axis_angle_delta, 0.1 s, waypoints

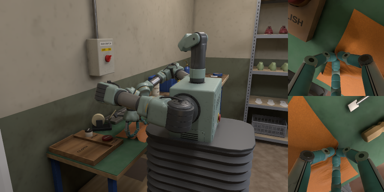R 392 -314 16, -4 -17 -98, -90 -42 11, 4, tips 0 -12 145, 7 4 144, -7 5 144. L 409 -97 17, 0 18 -98, 82 -56 -10, 2, tips 0 12 145, 5 -3 144, -7 -4 143. Base. Camera -142 917 571, 40 -88 -27, -91 -41 -1

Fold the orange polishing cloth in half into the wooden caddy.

right position: 0.1 0.1 0.1; rotation: -0.02 1.00 0.04 0.6; gripper: 0.0; thumb: 0.0 0.3 -0.1; index: -0.3 -0.2 -0.1; middle: 0.3 -0.3 -0.1
left position: 0.0 -0.2 0.1; rotation: 0.16 0.99 -0.05 0.7; gripper: 0.0; thumb: 0.0 -0.7 -0.3; index: -0.8 0.5 -0.5; middle: 0.7 0.4 -0.4
base: 0.0 0.0 0.0
